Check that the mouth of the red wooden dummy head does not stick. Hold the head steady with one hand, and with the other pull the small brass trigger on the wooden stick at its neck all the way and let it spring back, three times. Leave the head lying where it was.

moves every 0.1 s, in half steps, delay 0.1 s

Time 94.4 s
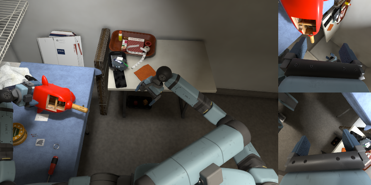C555 R526761428456589487430476567094e627754386 L391757426551560561526421556094e390753304

hold
hold
hold
hold
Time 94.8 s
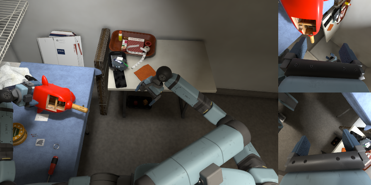C555 R526761428456589487430476567094e627754386 L391757426551560561526421556094e390753304

done
